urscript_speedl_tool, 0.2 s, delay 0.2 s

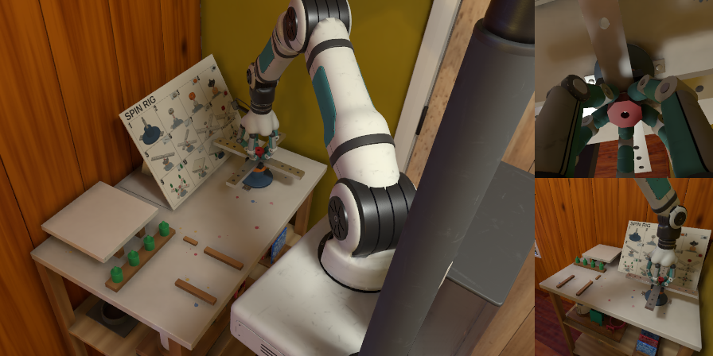R 29 854 1121, 0 100 0, 99 0 -10, 28, tips 0 -22 145, 21 -8 146, 15 18 146, -10 18 146, -20 -5 145. Base. Camera 952, 4 65 76, 100 -7 0

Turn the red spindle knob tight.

speedl(in_tool([0.000, 0.000, 0.000, 0.00, 0.00, 0.00]), a=5)
rq_move(207)
set_thumb([0.000, -0.030, 0.013])
set_index([0.046, -0.021, 0.021])
set_middle([0.034, 0.032, 0.021])
set_ring([-0.022, 0.043, 0.020])
set_little([-0.043, -0.009, 0.017])
set_base([0.000, 0.000, 0.00])
